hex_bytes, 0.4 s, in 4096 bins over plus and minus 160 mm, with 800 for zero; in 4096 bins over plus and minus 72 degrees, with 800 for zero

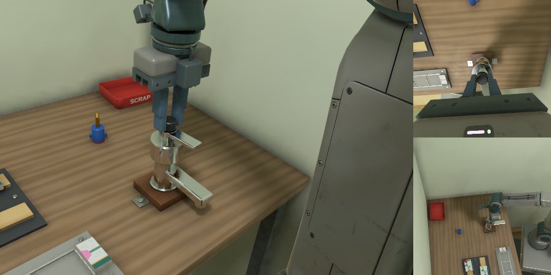R -26 301 503, -1 100 0, 72 1 70, 25. Camera 452, 6 54 84, 99 -12 0

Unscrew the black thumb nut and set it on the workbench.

7FE8057E5802809332FFF
